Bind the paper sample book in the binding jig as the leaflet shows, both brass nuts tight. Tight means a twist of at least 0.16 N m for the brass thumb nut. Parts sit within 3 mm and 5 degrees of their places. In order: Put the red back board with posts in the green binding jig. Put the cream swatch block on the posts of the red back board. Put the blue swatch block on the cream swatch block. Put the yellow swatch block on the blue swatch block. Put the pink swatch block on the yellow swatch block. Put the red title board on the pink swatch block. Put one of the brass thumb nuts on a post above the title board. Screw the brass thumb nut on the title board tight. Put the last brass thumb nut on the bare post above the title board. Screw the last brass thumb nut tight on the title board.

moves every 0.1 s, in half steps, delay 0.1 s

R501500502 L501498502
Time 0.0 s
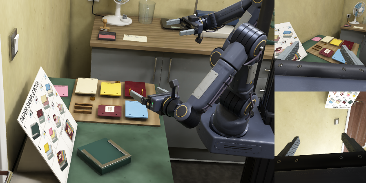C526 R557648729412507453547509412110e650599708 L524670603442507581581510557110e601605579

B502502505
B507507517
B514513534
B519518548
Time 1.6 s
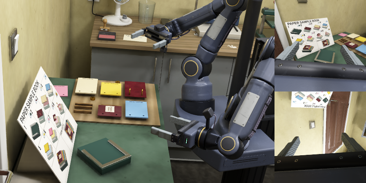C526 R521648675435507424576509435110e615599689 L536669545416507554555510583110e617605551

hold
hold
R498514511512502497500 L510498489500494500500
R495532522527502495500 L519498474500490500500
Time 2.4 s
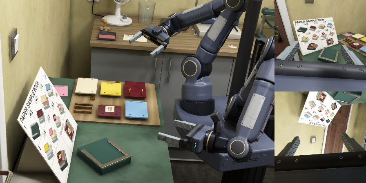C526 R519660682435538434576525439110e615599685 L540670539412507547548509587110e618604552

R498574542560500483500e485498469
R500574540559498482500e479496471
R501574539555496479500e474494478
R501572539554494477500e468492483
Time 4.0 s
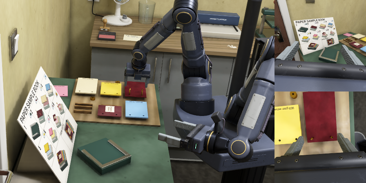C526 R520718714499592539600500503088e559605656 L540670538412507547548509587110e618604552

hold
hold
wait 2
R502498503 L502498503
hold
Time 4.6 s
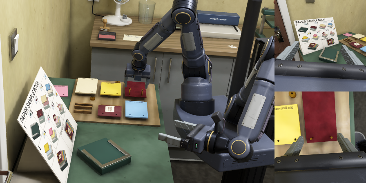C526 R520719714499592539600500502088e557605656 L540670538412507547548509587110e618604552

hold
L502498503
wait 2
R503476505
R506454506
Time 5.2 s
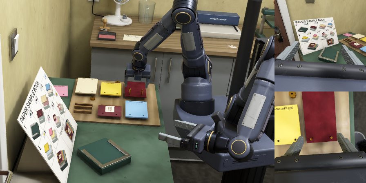C526 R521718714499592539600500502088e559604656 L540669539412507547548509587110e619604552

R505446504
R503452505
R502470503
hold
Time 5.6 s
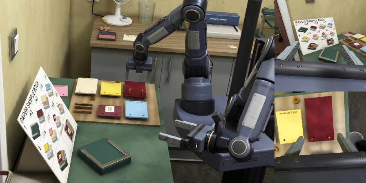C526 R521708715499592538600500502088e568602656 L540669539412507547548509587110e619604552

hold
hold
hold
R504500500499500498500
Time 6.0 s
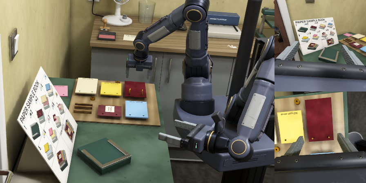C526 R521707715499592539600500502088e569602655 L540669539412507547548509587110e619604552

R508500497496502498500e506492517
R512498493495502496500e512484535
R517498489491502494500e515480547
R522498486490502492500e517478558
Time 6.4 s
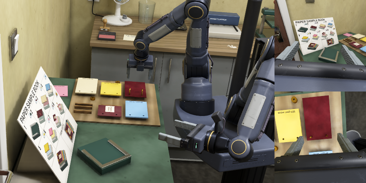C526 R523707713502593536600497501088e570600659 L540669539412507547548509587110e619604552

R526498488492502491500e519476568
R527496490494502490500e521478582
R525496494494500490500e518482593
R522496498495500489500e515488599
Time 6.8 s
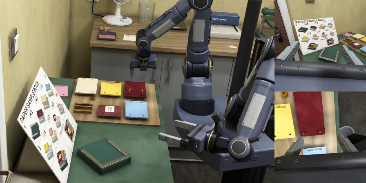C526 R528706710509595530600490500088e575595674 L540670539412507547548509587110e618604552

R517496501499500491500e510496605
R511496507501498494500e506502610
R506496510502498496500e501510610
R499498513504498500500e495518608
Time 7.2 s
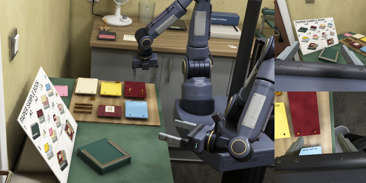C526 R531706711514594530599485501088e577595703 L540669539412507547548509587110e619604552

R490500514508498505500e487526603
R482502513509498506500
R479504511508498509500e480536584
R476504510506498513500e481532559 L501498502
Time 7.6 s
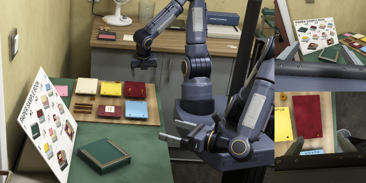C526 R528706713511593534599488502088e575600721 L540669539412507547548509587110e618604552

R478502507506500513500e480532555
R479504504505500511500e477532550
R479504501504500510500e480528536
R484502501503500508500e487522527
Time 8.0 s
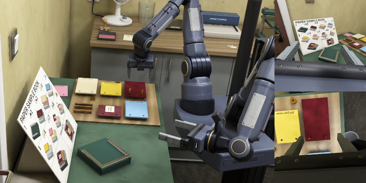C526 R523707714502592538600497502088e570607734 L540669539412507547548509587110e619604552

R491500501502500506500e493512516
hold
hold
hold
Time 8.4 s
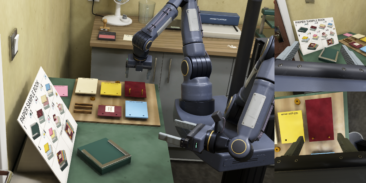C526 R521707714499592539600500502088e568610738 L540669539412507547548510587110e619604552

hold
R503516501
R503534501
R500542500
R500544500e459538528
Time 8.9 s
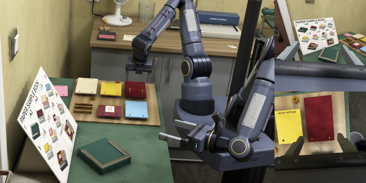C526 R521712714499592539600500502088e565612739 L540669539412507547548509587110e619604552

R501544502499498498500e462540529
R503542501e463536523
R503536501e468532518
R502532499e474528514
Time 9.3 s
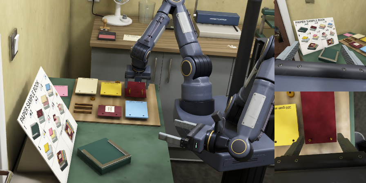C526 R521721714500592539600499503088e556621745 L540669539412507547548510587110e619604552

R502528499e477524512
R501522502
R501512502
R502504499
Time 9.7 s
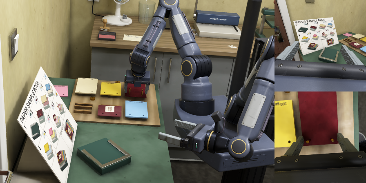C526 R521727715500592539600499503088e551626747 L540669539412507547548510587110e619604552

hold
R503498501498500501466
hold
hold
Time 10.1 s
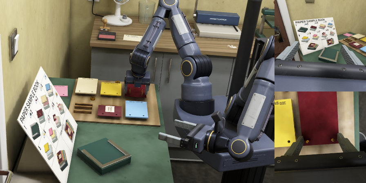C526 R521727714499592538600499503088e551627748 L540669539412507547548509587110e619604552

R500500500
hold
hold
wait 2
R501476502
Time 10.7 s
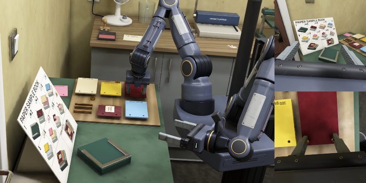C526 R521727714499592538600499503065e551627748 L540669539412507547548509587110e619604552

R500454496
R497446469501496502500e511470476
R494454438502492499500e473492477
R488470413502488499500e432514472
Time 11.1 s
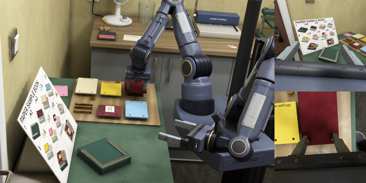C526 R520719710498592538600500505065e552621743 L540669539412507547548510587110e619604552

R485490401500486500500e404532464
R484500399500484500500e399540453
R485500398500484500500e405538439
R486500395500486500500e412536428
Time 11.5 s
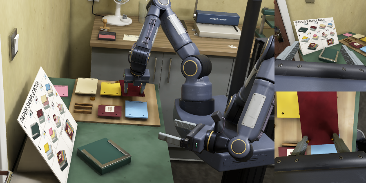C526 R517716691495592538599500514065e536626736 L540669539412507547548509587110e619604552

R484498396498486501500e422534421
R484498396498484501500e432532415
R484498396500484500500e441530410
R486500395500484500500
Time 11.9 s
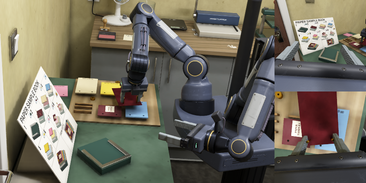C526 R513716668491592537597500525065e519634719 L540669539412507547548509587110e619604552

R486500395498484501500e472504399
R485500398498486501500
R484498396498486501500
R484498399498484501500
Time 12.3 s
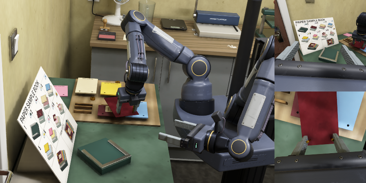C526 R509716645487592536593499536065e511637697 L540669539412507547548509587110e619604552

R485498401498484501500
R484500399500486500500e507510406
R483500397500484500500e511514405
R484498399498484501500e513522412
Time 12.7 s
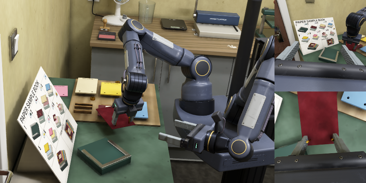C526 R505716619482592535588499548065e510641671 L540669539412507547548509587110e619604552

R485498401498486501500e515528415
R485498398498484501500e522532411
R484500399498484501500e527534412
R483506402498486501500e534536412
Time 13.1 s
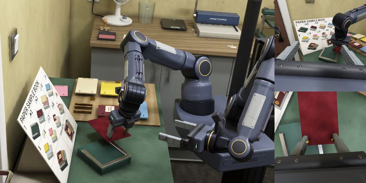C526 R501716599479592532583499556065e513646656 L540669539412507547548509587110e619604552

R484512411498486501500e538538414
R490524440498490501500e528536442
R495532473e512528471
R496522493498498501500e502518489
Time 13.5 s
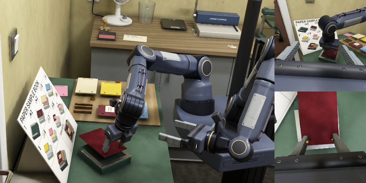C526 R498719580476592530577499564065e521654639 L540669538412507547548509587110e619604552

hold
hold
hold
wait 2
R500506504
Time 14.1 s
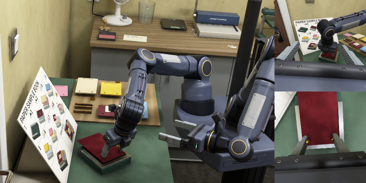C526 R498723579476592529576499565065e521656638 L540669539412507547548509587110e619604553

R500514507501502502500
R502514506
R501510502
hold
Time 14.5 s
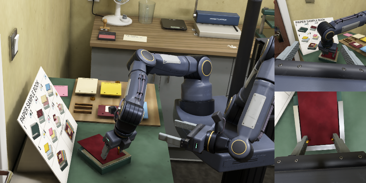C526 R498725579475592530577500564065e521657638 L540669539412507547548509587110e619604553

hold
hold
R502500503500500500517
hold
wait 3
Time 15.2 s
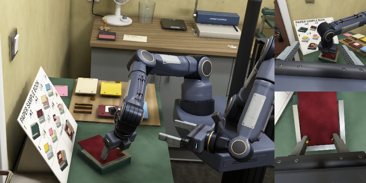C526 R498726579475592530577500564069e521657638 L540669539412507547548509587110e619604553

hold
R501490502
R501476502
R499456510
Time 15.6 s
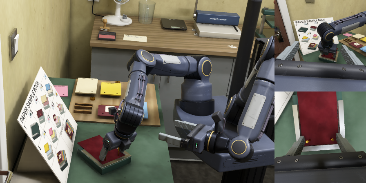C526 R498725579475592530577499564082e521657638 L540669539412507547548509587110e619604553

R497438521500502500500
R489442547500506500503e482466542
R479466579500510500500e464470570
R472488603500514500505e459472585
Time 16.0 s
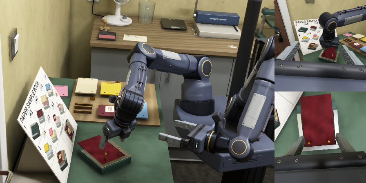C526 R497714584476592531578500562082e519650643 L540669539412507547548509587110e619604553

R474500609502514499500e464476589
R476504608503514501500e470482587
R474504609503514501500e477482588
R472502610502516499505e483482589
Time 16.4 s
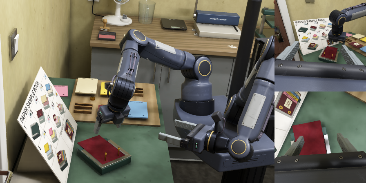C526 R491714606479592534584500554087e511645663 L540669539412507547548509587110e619604552

R472502610502516499500e489484587
R473504607501514502500e495484586
R472504610501514502500e500486585
R473504607502514499504e504486581
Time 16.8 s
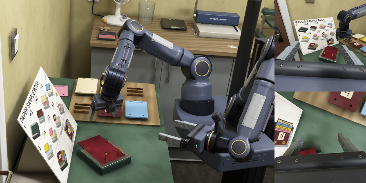C526 R485715630482591536589500545092e509641683 L540669539412507547548509587110e619604552

R473504607502514499500e509488577
R472504610503514501500e515488576
R474504609501514502500e517488572
R473502607500514500505e519490568
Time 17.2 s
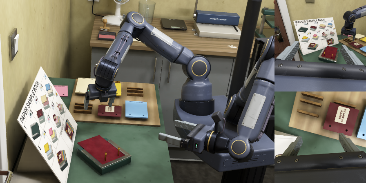C526 R478716653486591539594499535096e511638701 L540669539412507547548509587110e619604552

R473504607500514500500e522492564
R475504606503514501500e522494557
R474504609503514501500e524494553
R475504606501514502504e525496551
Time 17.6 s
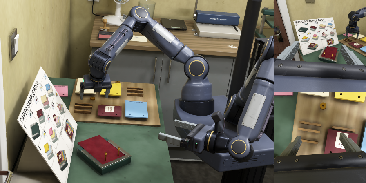C526 R472717677490591541597499525101e516635715 L540669539412507547548509587110e619604552

R474502604501514502500e522498545
R474502604503514501503e519502542
R474504604503514501500
R473508607500514500500
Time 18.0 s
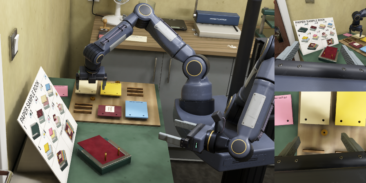C526 R467718700494590543599499514108e521635726 L540669539412507547548510587110e619604552

R475510606500514500500
R479516587501510502500e505520527
R488526552501506502500
R495526527
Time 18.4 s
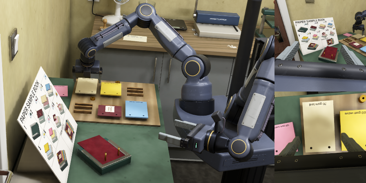C526 R461720722499590543600499504108e524637733 L540669539412507547548509587110e619604552

R499512510
hold
R502498499
hold
hold
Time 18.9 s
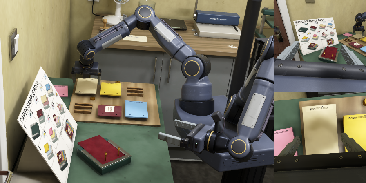C526 R460724725499590544600500503108e524639734 L540669539412507547548510587110e619604552

hold
R503498498
hold
R502498499
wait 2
R503512505501502502500
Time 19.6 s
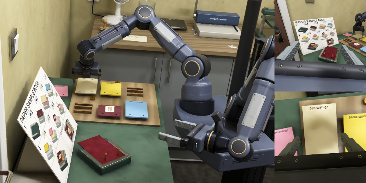C526 R460724725499590544600500503108e524639734 L540669539412507547548509587110e619604552

R504526507
R503528505
R502520503
R503508501
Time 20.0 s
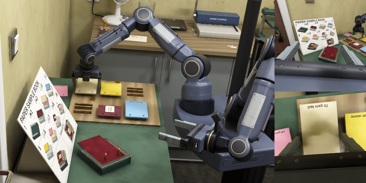C526 R461729726499590544600500502108e523641734 L540669539412507547548509587110e619604552

hold
hold
R500498500500500500480
hold
R503500501
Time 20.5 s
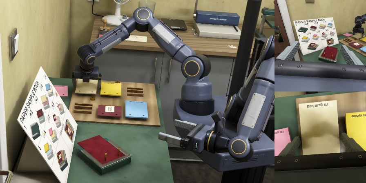C526 R461730726499590544600500502108e522642734 L540669539412507547548510587110e619604552

hold
hold
hold
hold
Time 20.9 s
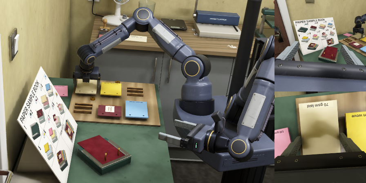C526 R461730726499590544600500502099e522642734 L540669539412507547548509587110e619604552

hold
R502474499
R502448496
R504426481500498500500e517468494
R509422461500494500500e514466489
